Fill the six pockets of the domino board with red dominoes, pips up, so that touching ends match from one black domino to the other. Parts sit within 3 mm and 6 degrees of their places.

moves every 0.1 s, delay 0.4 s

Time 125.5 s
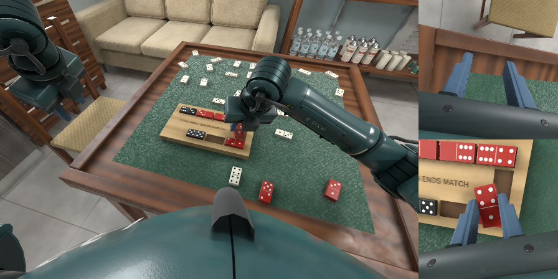C550 R521597344494592538599509493026e588572293 L421571334472591530531479593041e374526278 E505550

R503506503500507500500
R500503501500503500500
hold
R500500499
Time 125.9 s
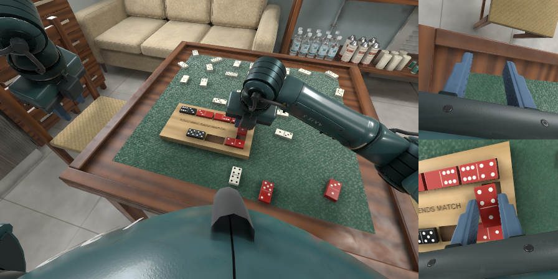C550 R524599346501592539596510473026e588569294 L421571334472591530531479593041e374526278 E505550

hold
hold
hold
R499505500
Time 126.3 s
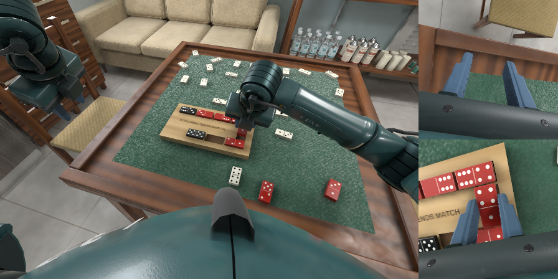C550 R524600347502592539595510470026e588569294 L421571334472591530531479593041e374526278 E505550

R499509500
R499509500
R500506500
R501504499
R502503498500499499500
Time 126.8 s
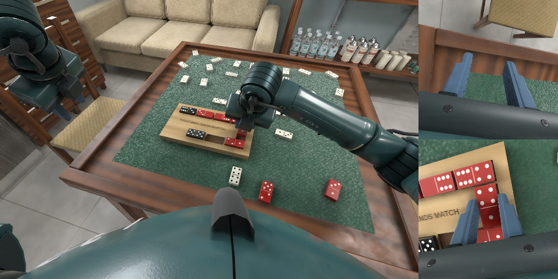C550 R524602346502592539595510470026e588570293 L421571334472591530531479593041e374526278 E505550

R500504498497499496500
R499504500493500493500e488490511
R499503501494500494500e490489510
hold
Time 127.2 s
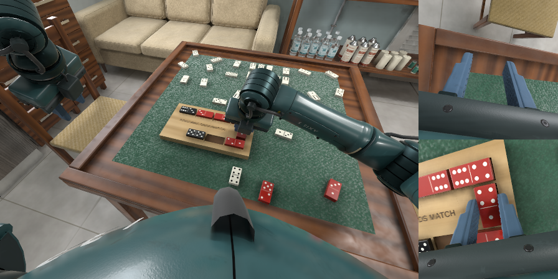C550 R524604346503592539595510471026e588571293 L421571334472591530531479593041e374526278 E505550

hold
hold
R501501500500500500514
R501501500500500500506
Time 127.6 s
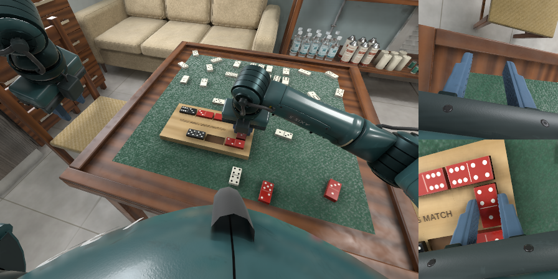C550 R524605346509594533596501471026e585568296 L421571334472591530531479593041e374526278 E505550

hold
R500500500
R500499500500501500509
R500492498e501491504
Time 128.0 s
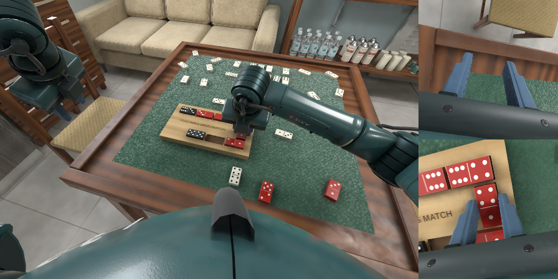C550 R524605346509594533596501471032e585568296 L421571334472591530531479593041e374526278 E505550

R501485495499502500500e504481507
R504483483499503500500e512478504
R507486468499503500500e518478500
R510491455499503500500e522475497
R511494449499503500500e522472496
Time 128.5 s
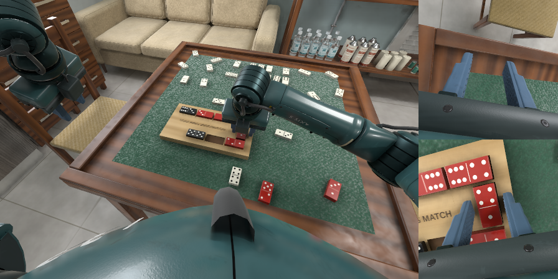C550 R524602345509594532595501469041e586565297 L421571334472591530531479593041e374526278 E505550

R512498445499503500500e520476494
R513502444498503500500e517481493
R512506446498504500500e515485494
R511509450498504500500e508488496
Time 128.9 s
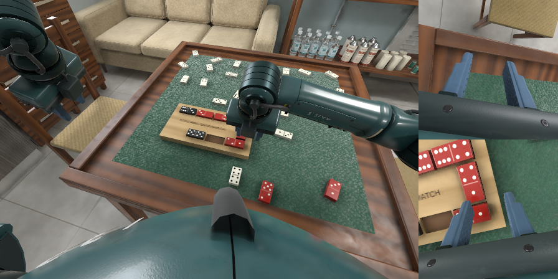C550 R527598331511595531594501466041e595554296 L421571334472591530531479593041e374526278 E505550

R508513464498503500500
R505516478498503500500
R502512491
R500504497
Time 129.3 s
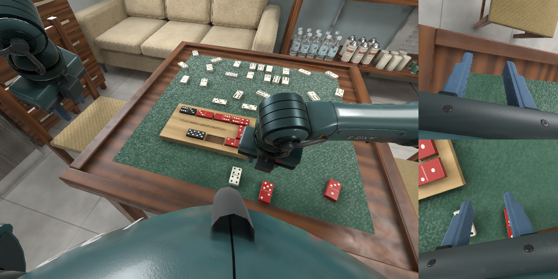C550 R532600306512595529592501461041e601548294 L421571334472591530531479593041e374526278 E505550

hold
hold
hold
R500505500500498500500
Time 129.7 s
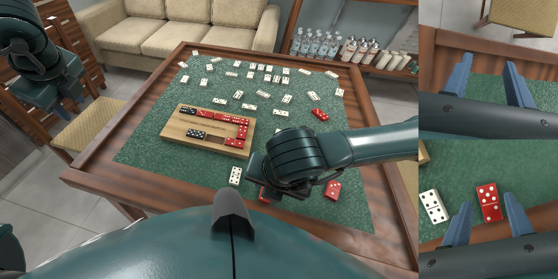C550 R534604300512596527591500458041e602550293 L421571334472591530531479593041e374526278 E505550

R500509500500497500500
R500510500
R500508500
R500506500
R501504500
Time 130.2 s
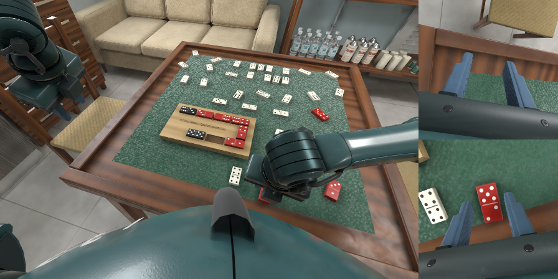C550 R534606300512596527592500461041e602551292 L421571334472591530531479593041e374526278 E505550

R500502500
R500501500
R500500500500500500475
hold
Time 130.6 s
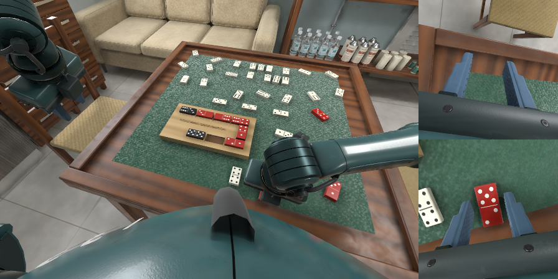C550 R534608300512596527592500461041e602552292 L421571334472591530531479593041e374526278 E505550

R500500500
hold
hold
hold
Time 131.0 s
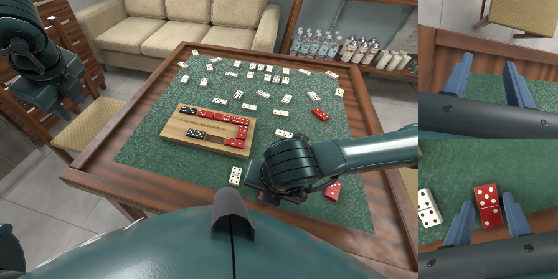C550 R534608300512596527592500461028e602553292 L421571334472591530531479593041e374526278 E505550

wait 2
R499492501500496499500
R498484502500491499500
R496480504500487499500
R494481507500483499500
R491483511500481499500
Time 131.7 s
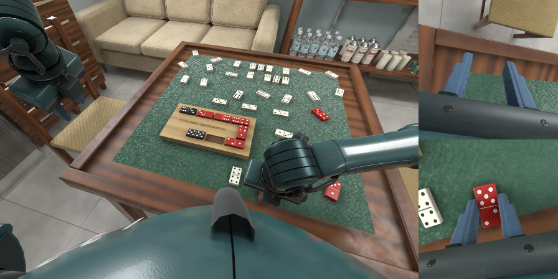C550 R534608300512596527592500461026e602552292 L421571334472591530531479593041e374526278 E505550

R489486514500481499500
R488490516500482499500e497487504
R487492517501482500500
R486494517501481500500
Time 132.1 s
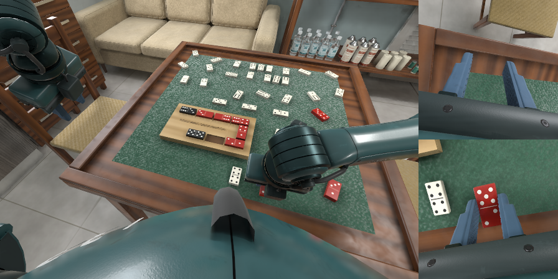C550 R532600303507595529598498481026e603546293 L421571334472591530531479593041e374526278 E505550

R486495517501481499500
R486496518501481499500
R486496518501481499500
R486497517501481500500
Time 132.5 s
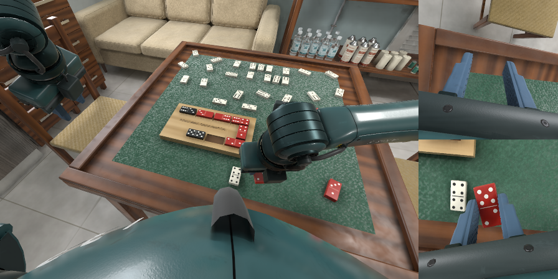C550 R527596309500595531600497508026e601542294 L421571334472591530531479593041e374526278 E505550

R486498517501481500500
R486498517501481500500
R486498517501481500500e493494504
R486499517501481500500
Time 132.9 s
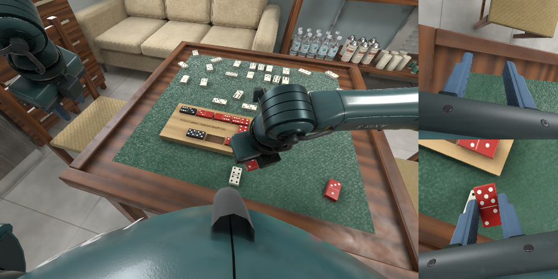C550 R521594317494595531593495535026e599540296 L421571334472591530531479593041e374526278 E505550

R486500518501481500500
R486501517501481500500
R486501517501481500500
R486501517502481500500
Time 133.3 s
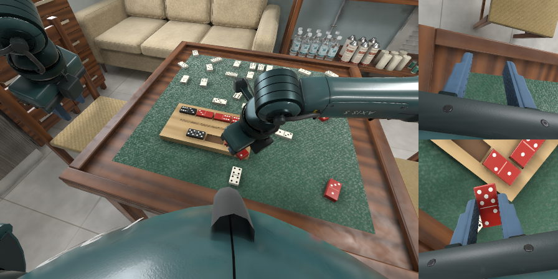C550 R514593325485594529578494562026e597538297 L421571334472591530531479593041e374526278 E505550

R486502516502481500500
R486504516501481500500
R486506516501482500500
R489510513501484501500
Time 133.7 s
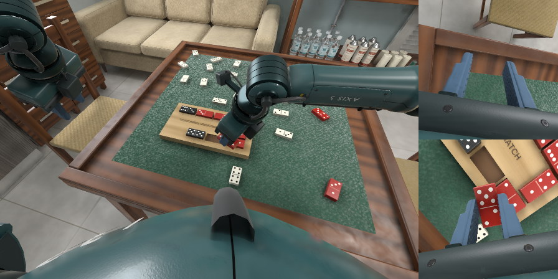C550 R509594331478594526561492579026e594539299 L421571334472591530531479593041e374526278 E505550

R492513509501487501500
R496510505501492500500
hold
R500500500500500500500
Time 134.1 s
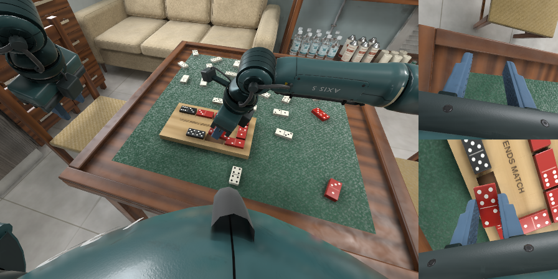C550 R503597339471594520536491593026e589541301 L421571334472591530531479593041e374526278 E505550

hold
hold
R501506501
R501511501500500501500
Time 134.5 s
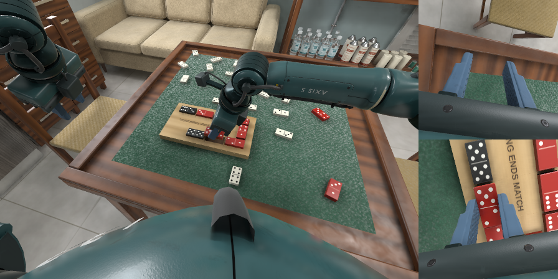C550 R502599340470593519529490595026e588543302 L421571334472591530531479593041e374526278 E505550

R501511500
R501507499
R501505498501500500500
R501503498500500500500
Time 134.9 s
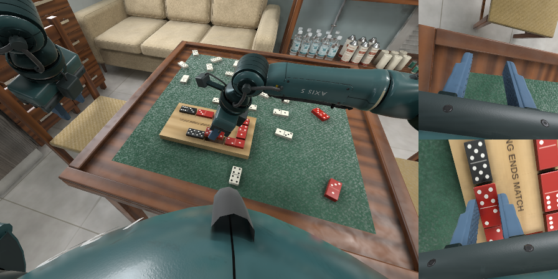C550 R502602340469593519529491595026e588544302 L421571334472591530531479593041e374526278 E505550

R500503499494500499500
R499505501490500498500
R499503501492500498500
hold
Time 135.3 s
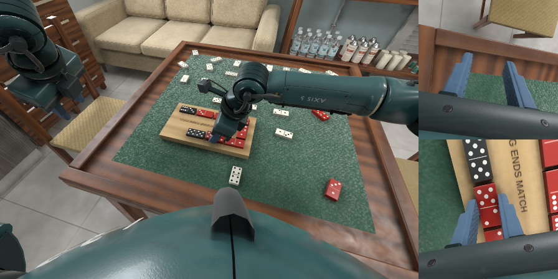C550 R503604339469593519529490595026e589545301 L421571334472591530531479593041e374526278 E505550

hold
R500501500500500501515
R500501500500500501506
hold
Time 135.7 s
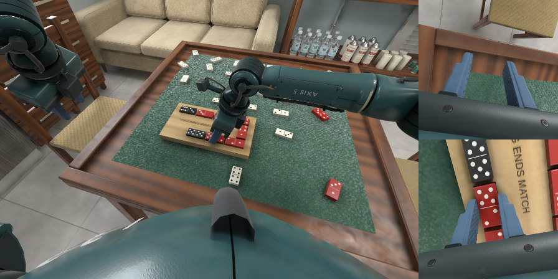C550 R502605340472595510529499596026e586546303 L421571334472591530531479593041e374526278 E505550

hold
R500499500500500500528
R500492500
R500482500e501487501
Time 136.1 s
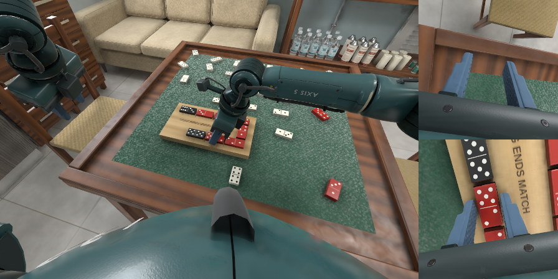C550 R502605340471595510529499596032e586546302 L421571334472591530531479593041e374526278 E505550

R502470499
R505463497
R511461492
R518464489
R525470485
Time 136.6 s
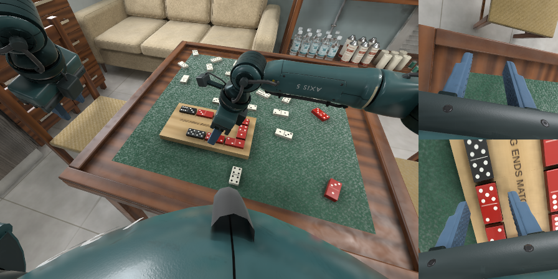C550 R503598340471595510529499596059e587542302 L421571334472591530531479593041e374526278 E505550

R530478482
R534484479
R534489479
R529494481
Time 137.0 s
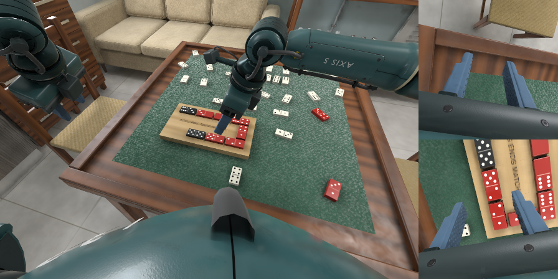C550 R510584335471595510530499596060e594535299 L421571334472591530531479593041e374526278 E505550

R522498486
R512499492
hold
hold
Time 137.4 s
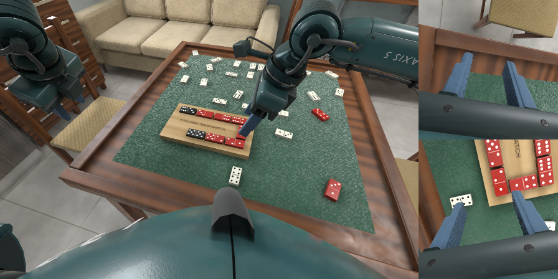C550 R523578327471595510530499595060e607533290 L421571334472591530531479593041e374526278 E505550

hold
hold
hold
hold
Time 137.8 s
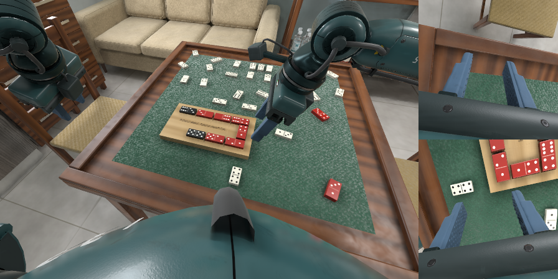C550 R526578325471595510530499596060e610533287 L421571334472591530531479593041e374526278 E505550

hold
hold
hold
hold
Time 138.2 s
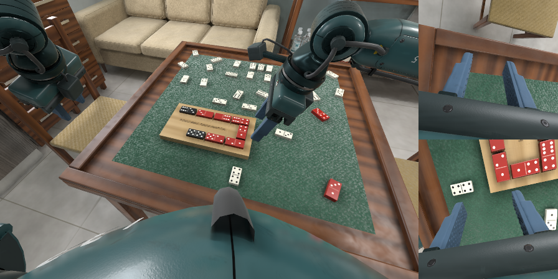C550 R526578325471595510530499596060e610533287 L421571334472591530531479593041e374526278 E505550

hold
hold
hold
hold
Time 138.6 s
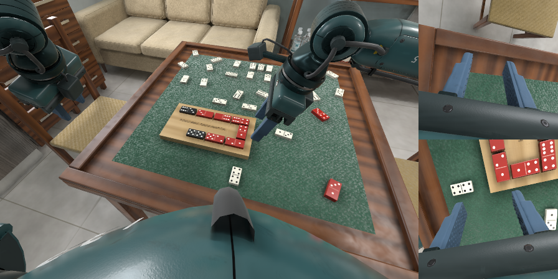C550 R526578325471595510530499596060e610533287 L421571334472591530531479593041e374526278 E505550

done
